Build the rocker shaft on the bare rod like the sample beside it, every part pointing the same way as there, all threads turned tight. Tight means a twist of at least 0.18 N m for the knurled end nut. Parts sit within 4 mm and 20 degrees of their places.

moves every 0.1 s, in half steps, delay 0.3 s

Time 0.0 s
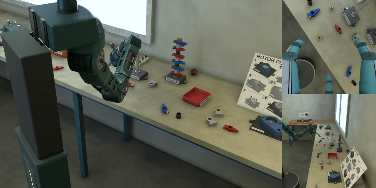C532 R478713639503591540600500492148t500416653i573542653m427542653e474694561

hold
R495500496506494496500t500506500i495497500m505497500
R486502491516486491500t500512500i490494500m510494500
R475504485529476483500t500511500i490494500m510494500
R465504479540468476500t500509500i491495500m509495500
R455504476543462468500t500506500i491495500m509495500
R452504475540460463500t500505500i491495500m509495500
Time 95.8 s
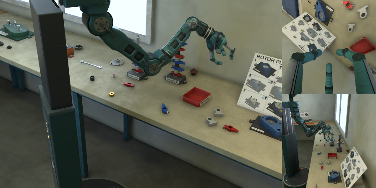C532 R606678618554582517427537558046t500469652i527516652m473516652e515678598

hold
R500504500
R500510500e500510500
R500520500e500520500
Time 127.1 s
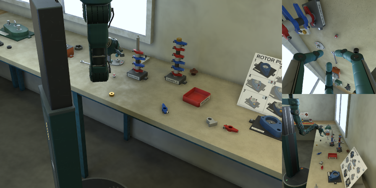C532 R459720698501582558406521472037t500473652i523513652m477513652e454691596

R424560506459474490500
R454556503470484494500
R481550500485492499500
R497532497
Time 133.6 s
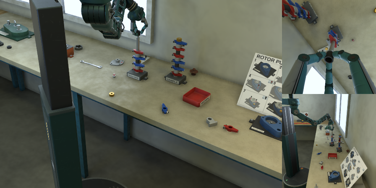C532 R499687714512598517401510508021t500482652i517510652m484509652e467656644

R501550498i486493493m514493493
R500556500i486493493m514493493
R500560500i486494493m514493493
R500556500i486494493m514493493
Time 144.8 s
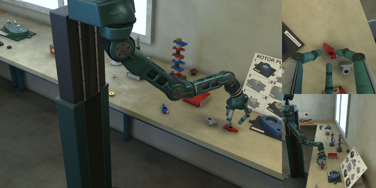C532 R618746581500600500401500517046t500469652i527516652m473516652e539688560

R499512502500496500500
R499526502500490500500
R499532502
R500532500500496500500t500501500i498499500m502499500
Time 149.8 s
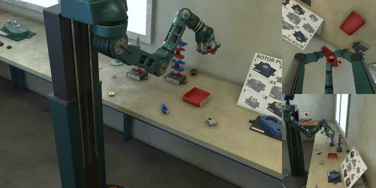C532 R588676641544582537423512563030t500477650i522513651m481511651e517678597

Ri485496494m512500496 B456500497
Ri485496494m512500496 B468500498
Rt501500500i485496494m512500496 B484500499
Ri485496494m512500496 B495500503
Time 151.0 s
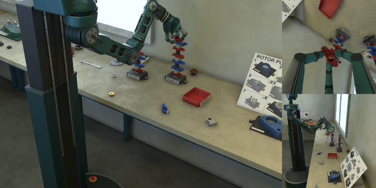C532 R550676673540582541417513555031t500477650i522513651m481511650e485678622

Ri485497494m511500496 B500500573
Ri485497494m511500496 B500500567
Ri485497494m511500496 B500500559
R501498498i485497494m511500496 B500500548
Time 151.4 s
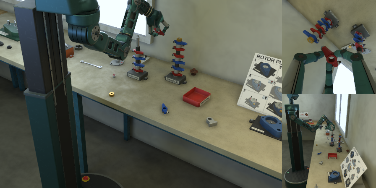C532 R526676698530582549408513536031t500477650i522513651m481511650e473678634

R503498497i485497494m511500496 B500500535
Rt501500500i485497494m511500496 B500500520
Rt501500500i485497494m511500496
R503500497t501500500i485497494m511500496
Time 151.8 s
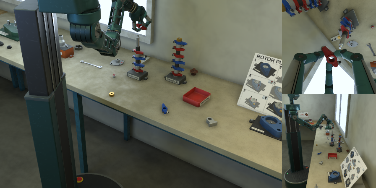C532 R502676714521582553403513519031t500477650i522513651m481511650e462678641

Rt501501500i484497494m511500496
Rt501501500i484497494m511500496
R500498500t501501500i484497494m511500496
Rt501501500i485497494m511500496
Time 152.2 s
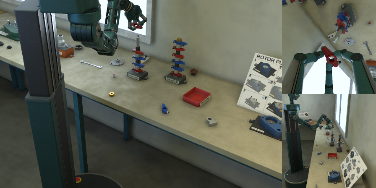C532 R497676716519582554402513515031t500477650i522513651m481511650e460678642

Rt501501500i485497494m511500497
R500500500t501501500i484497494m511500497
Rt501501500i484497494m511500497
Rt501501500i484497494m511500496
Ri484497494m511500496
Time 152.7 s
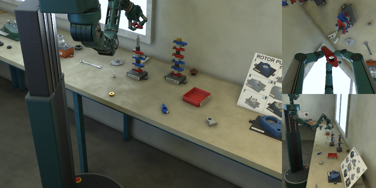C532 R498676716519582554402513516031t500477651i522513651m481511651e460678642

R503500499490500503500i484497494m511500496
R504502499478500507500t501501499i484497494m511500496
R511502499466502514500t501501499i484497494m511500496
R513506498456502519500t501501499i484497494m511500496
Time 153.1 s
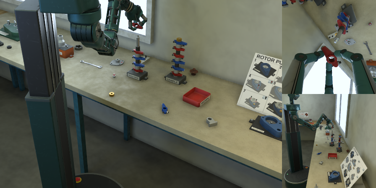C532 R498676716519582554402513516031t500477651i522513651m481511651e460678642

R513504500451502519500t501501500i484497494m511500496
R511504499452500517500t501500500i484497494m511500496
R509502499459500515500t501501500i484497494m511500496
R505502498466502512500t501501500i484497494m511500496
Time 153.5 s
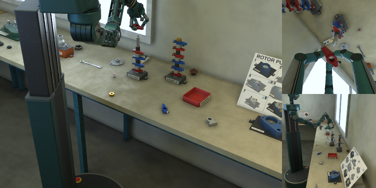C532 R499677715512593533401507514031t500477650i522513651m481511651e463666648

R503500499478502507500t501501500i484497494m511500496
Rt501501499i484497494m511500496
Rt501501499i484497494m511500496
Rt501501499i484498494m511500496
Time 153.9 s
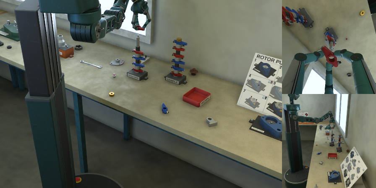C532 R501678715501600503401501514031t500477651i522513651m481511651e467644655

Rt501501500i484498494m511500496
R498510499t501501500i484497494m511500496
R498528499t501501500i484497494m511500496
R500542500501502498500t501501500i484498494m511500496
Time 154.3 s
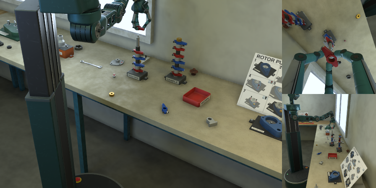C532 R501678714500600499401500514031t500477650i522513651m481511651e468639656

R500548500t501501500i484498494m511500496
R500542500t501501500i484498494m511500497
R498536499t501501499i484498494m511500496
R501532498t501501499i484498494m511500496
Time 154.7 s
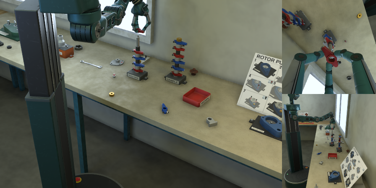C532 R501683714500600500401500514031t500477651i522513651m481511651e467643655

R501538498t501501500i484497494m511499496
R500546500t501501500i484498494m511499496
R500554500t501501500i484498494m511499496
R500550500t501501499i484498494m511500496
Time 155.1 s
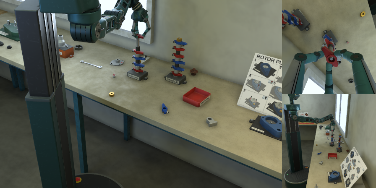C532 R501692714500600500401500515031t500477650i522513651m481511651e467648655

R500536500t501501499i484498494m511500496
R499522497t501501499i484498494m511499496
Rt501501500i484498494m511499496
R500502500t501501500i484497494m511499496
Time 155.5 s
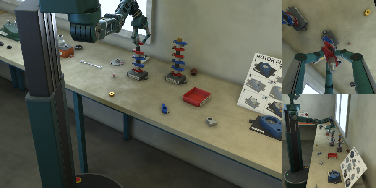C532 R501702714500600500401500515031t500477651i522513651m481511651e467651654

Rt501501500i484498494m511499496
Ri485498494m511499496
Ri485498494m511499496
Ri492499498m505500499
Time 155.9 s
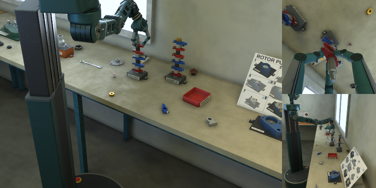C532 R501705714500600500401500515031t500477651i522513651m481511651e467652653

Rt500500499i499500500m500500501
Rt500499500i501500500m499500500
Rt500498501i501501500m499501500
Rt500497500i501501499m498501499
Rt500497500i502501500m498501500
Rt500493501i506503501m492504501
Rt500493501i505503501m491505501
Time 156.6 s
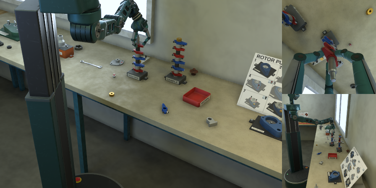C532 R501705714500600500401500515034t500476651i524514651m479512651e467652653

Rt500494501
Rt500497501m496503501
Rm499501501
hold
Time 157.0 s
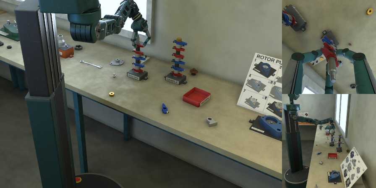C532 R501705714500600500401500515046t500469651i528516652m473515652e467652653

hold
R500476500
R500450500
R500426500
R501420498t500503500i499499501m503498500
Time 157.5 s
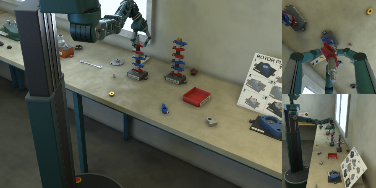C532 R501705714500600500401500515052t500466652i529517652m470518653e467652653

R501432490508500496500i497499500m504498499
R503452480515500493500t500506498i492496498m509495497
R503466473520500492500t500501500i499499500m502499500
R505474468525500489500m499501501
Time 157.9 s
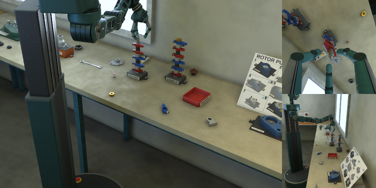C532 R501689714501600501401501515050t500467652i529517652m471517653e467648654

R504488459530500485500t500498501
R505496453533500484500
R511498444536500483500
R526504424537500479500
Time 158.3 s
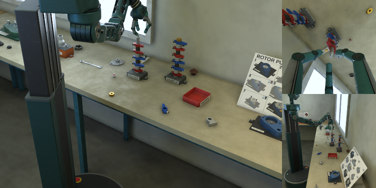C532 R502683709508598517401506515044t500469652i526515652m474515652e466662650

R541516404531502479500
R554526398517502482500
R563536403505502485500
R566542406500504483500
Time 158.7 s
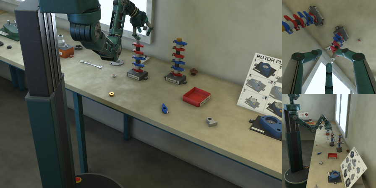C532 R506683696522588542403515518046t500469652i527515652m473516653e464683637

R567544409497504484500
R567544411494504485500
R567546409492504487500
R567546409489504488500
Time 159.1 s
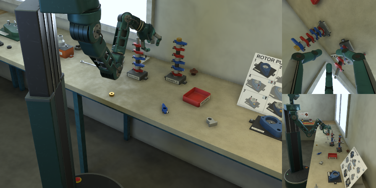C532 R519691675533583545406526521046t500469652i527515652m473516653e466698619

R569544410489506488500
R569544411489506490500
R570546412487504489500
R572548415487504489500
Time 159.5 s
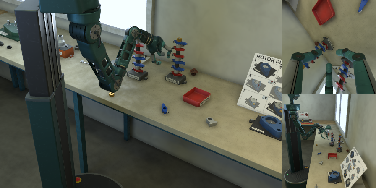C532 R534700656541582539409535521046t500469652i527515652m473516653e467706602

R573550417486506491500
R576550420486506493500
R579550424485504495500
R582552427484504499500
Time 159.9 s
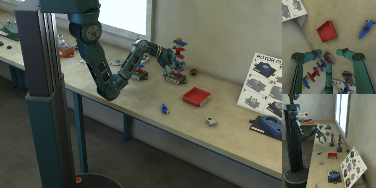C532 R549710637548582530412544520046t500469652i527515652m473516653e466710591

R582552427481504506500
R584552427475506519500
R585550430468506531500
R582546433465506541500
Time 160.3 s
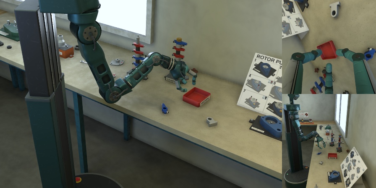C532 R566721621550584519414547518046t500469652i527516652m473516653e468710586

R576544437467504541500
R565542446472504537500
R552544454478504533500
R534544469486502523500
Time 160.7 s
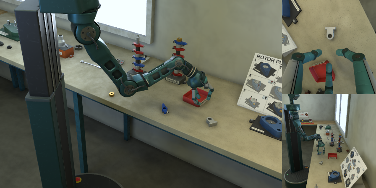C532 R583732605528596497405529512046t500469652i527516652m473516653e487702588

R518546485492500510500
R504538495497500503500
R500518500
hold
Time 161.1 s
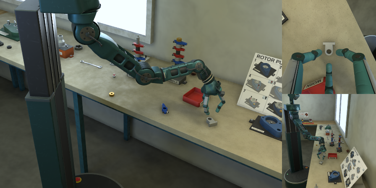C532 R593742597508598484401510511046t500469652i527516652m473516653e506687590

hold
R500502500
R500514500
R499526502
R499532502
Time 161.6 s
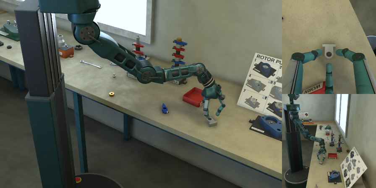C532 R593745596507598483401509511046t500469652i527516652m473516653e508685591

R499532502t500502500i498499500m502499500
R498528499t500503499i496498499m504497499
R498524499t500502500i498499500m502499500
R500514500t500503500i496498499m504498499
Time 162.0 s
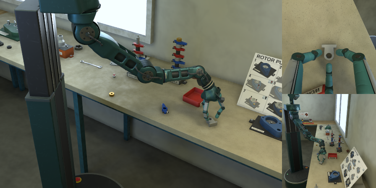C532 R593750596507598483401509511046t500469652i527516652m473516653e508684591

Rt500500501i501500500m499500500
hold
Rt500502500i499499500m502499500
Rt500505500i497498501m504498501
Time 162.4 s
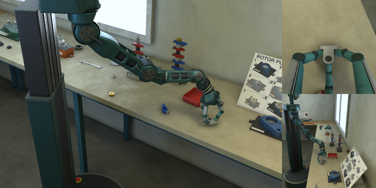C532 R593755596507598483401509511040t500472652i524514652m476514652e509683591

Rt500505500
Rt500505500i496498500m504498500
Rt500502499i497498499m503498499
Rt500506497i492495496m508496496
Rt500510496i487492494m513493494
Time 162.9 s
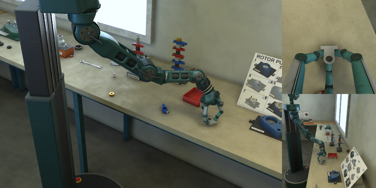C532 R593755596507598483401509511034t500475653i523513653m478513653e509683591

Rt500512495i486492493m514492493
Rm512493494
hold
Rm510494495
hold
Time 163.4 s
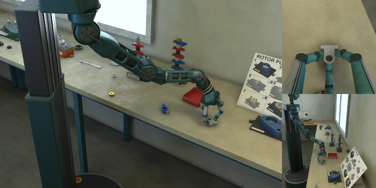C532 R593755596507598483401509511030t500477652i521512652m481511652e509683591

hold
R500496500
R500486500e500486500
R500470500e502468501
R500456500i486491494e500458500
R498446499i487491494e496460501
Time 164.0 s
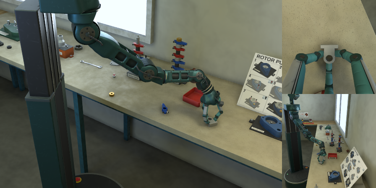C532 R593754596507598483401509511030t500477652i521512652m482511651e509683591

R498444499i487491493e496460501
R500448500i487490493e498456499
R498456499i487490493e500454500
R500456500i487490494m510495496e502454501
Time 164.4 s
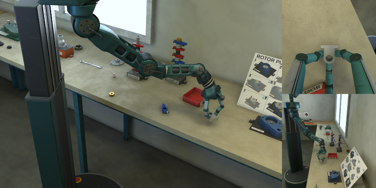C532 R593744596507598483401510511030t500477652i521512652m482511651e509676591

R500456500i487490494e502456501
R500458500i487490494e502456501
R500458500i487490493e500456500
R500458500i487490493e502456501
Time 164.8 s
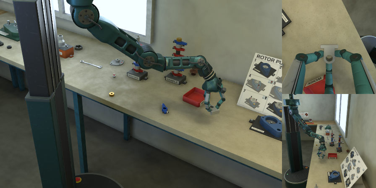C532 R593735596507598483401509511030t500477652i521512652m482511652e509667591

R500466500i487490493e504452501
R500482500i487490493e504466501
Ri487489493
Ri487489493
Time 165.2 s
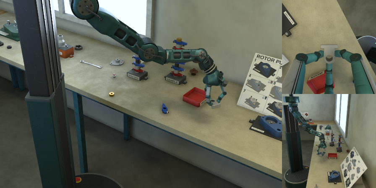C532 R593726596507598483401509511030t500477652i521512652m482511652e509657591

Ri487489493
Ri487489493
Ri487489493
R497496503504506493500i487489493m510495496
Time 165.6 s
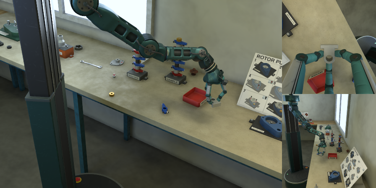C532 R593725596507598483401509511030t500477652i521512652m482511652e509653591

R493496508510516482500i487489493
R487494514518528472500i487489493m509495496
R485492520528538463500i487489493
R484490522536544457500i487489493
R483490524540548459500i487489493
